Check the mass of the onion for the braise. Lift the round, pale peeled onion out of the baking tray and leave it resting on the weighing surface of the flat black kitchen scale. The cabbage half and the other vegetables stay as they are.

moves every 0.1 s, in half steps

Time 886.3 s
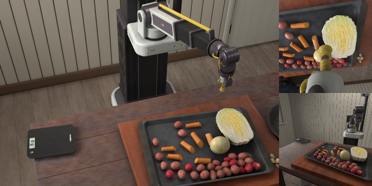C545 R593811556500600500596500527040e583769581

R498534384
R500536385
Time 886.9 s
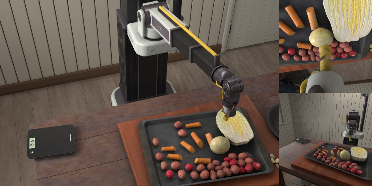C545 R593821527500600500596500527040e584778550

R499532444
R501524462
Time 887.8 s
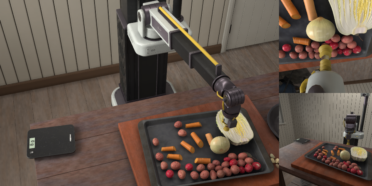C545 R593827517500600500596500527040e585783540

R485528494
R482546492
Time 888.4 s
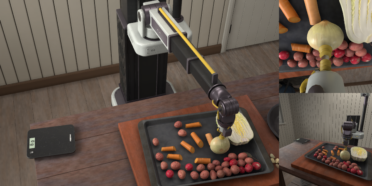C545 R590840516500600500596500527000e582794539

R500522500
R500514500
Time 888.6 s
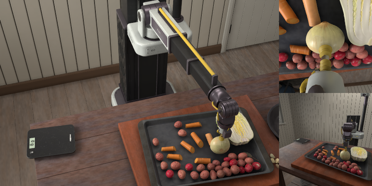C545 R590842516500600500596500527000e582796539

R500508500
R500504500
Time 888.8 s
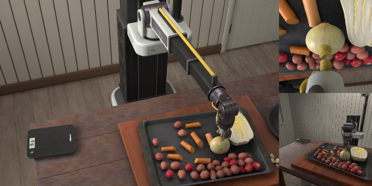C545 R589842516500600500596500527000e582797539

hold
hold
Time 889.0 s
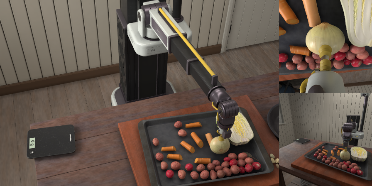C545 R589842516500600500596500527000e582797539

R500492500
R498478499
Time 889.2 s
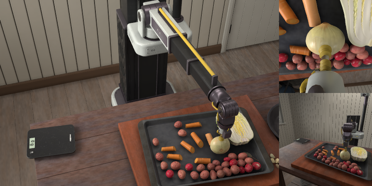C545 R590842516500600500596500527000e582797539

R493456501
R483438502
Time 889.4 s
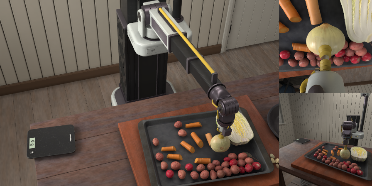C545 R589837516500600500596500527000e581793539

R463428505
R441424508
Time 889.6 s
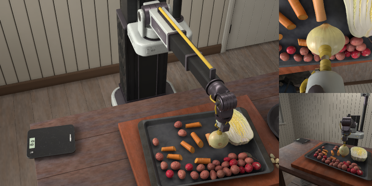C545 R585830516500600500596500528000e579787539

R413438513
R394458514
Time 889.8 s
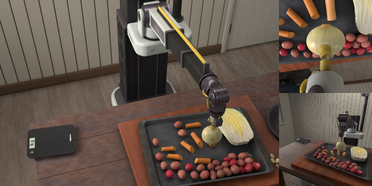C545 R575824517500600500596500527000e572782540

R384482515
R379492515
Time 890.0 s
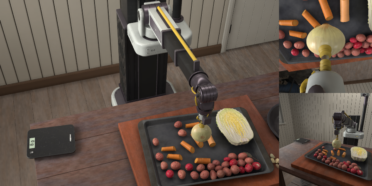C545 R564823518500600500596500527000e561780542

R378500517
R379502515
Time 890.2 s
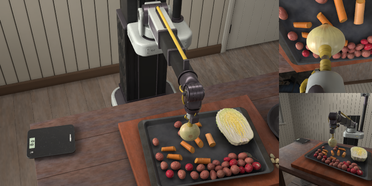C545 R551823520500600500596500527000e551780544

R379504515
R379504515
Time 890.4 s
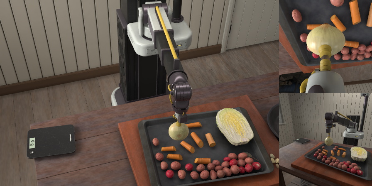C545 R540823521500600500596500528000e540780545

R379504515
R379504515
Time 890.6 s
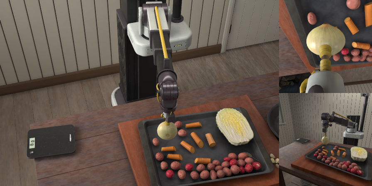C545 R528824523500600500596500528000e530781547

R379504515
R379502515
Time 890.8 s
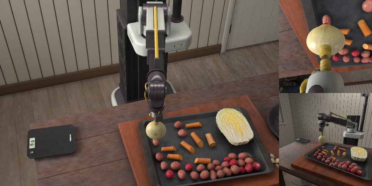C545 R518824524500600500596500528000e519781548

R379502515
R379502515
